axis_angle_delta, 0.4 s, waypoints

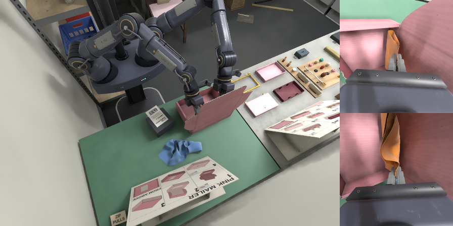R 548 227 951, 53 5 -84, 84 1 54, 3. L 548 365 959, 52 -24 -82, 85 1 53, 3. Base. Camera 855 -50 1754, -42 17 -89, 42 91 -3

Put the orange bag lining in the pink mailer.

right position: -0.4 0.0 -3.3; rotation: 0.08 1.00 0.02 3.7
left position: -0.5 0.0 -3.2; rotation: 0.53 -0.67 0.52 0.1; gripper: 0.2
base: 0.0 0.0 0.0
